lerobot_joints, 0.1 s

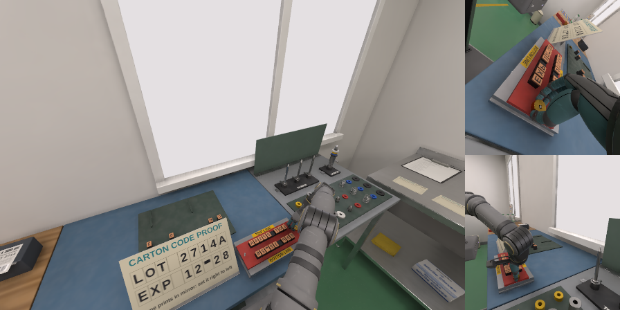R joints 61 67 1 49 22 93 -144, 339 -368 44, 0 0 -100, 18 98 0, 17, tips 12 24 104, 18 53 104, 3 55 104. Torso joints 586. Base. Head -26 31. Camera 19 117 742, 77 -38 -52, -45 -90 0
{"j1.pos": 60.5, "j2.pos": 67.3, "j3.pos": 1.1, "j4.pos": 48.8, "j5.pos": 22.0, "j6.pos": 93.5, "j7.pos": -143.9, "grip.pos": 22, "thumb_x.pos": 12.1, "thumb_y.pos": 24.2, "thumb_z.pos": 103.9, "index_x.pos": 18.0, "index_y.pos": 53.4, "index_z.pos": 104.1, "middle_x.pos": 3.5, "middle_y.pos": 54.9, "middle_z.pos": 104.3, "t1.pos": 586.5, "forward.pos": 0.0, "left.pos": 0.0, "turn_left.pos": 0.0, "pan.pos": -26.4, "tilt.pos": 31.3}

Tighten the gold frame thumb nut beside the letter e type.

{"j1.pos": 63.9, "j2.pos": 54.2, "j3.pos": -0.9, "j4.pos": 73.3, "j5.pos": 38.0, "j6.pos": 70.8, "j7.pos": -127.3, "grip.pos": 3, "thumb_x.pos": 14.2, "thumb_y.pos": 41.2, "thumb_z.pos": 97.9, "index_x.pos": 17.4, "index_y.pos": 45.7, "index_z.pos": 101.5, "middle_x.pos": 3.6, "middle_y.pos": 51.2, "middle_z.pos": 103.5, "t1.pos": 586.0, "forward.pos": 0.1, "left.pos": 0.1, "turn_left.pos": 0.0, "pan.pos": -26.4, "tilt.pos": 31.3}
